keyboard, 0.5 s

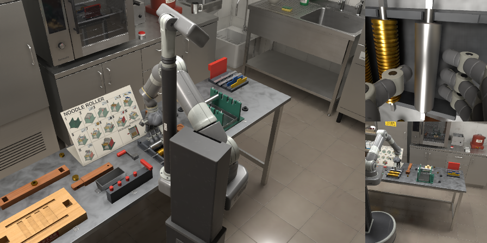R -117 1214 1491, 18 97 -19, -67 26 70, 41, tips 0 -33 176, 30 32 178, 0 32 178, -30 32 178. Base. Camera 2115, 0 59 81, 100 -1 0

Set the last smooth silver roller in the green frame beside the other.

> f9 s1 x2 thumb 0 3 0 index 0 -4 0 middle 0 -4 0 ring 0 -4 0
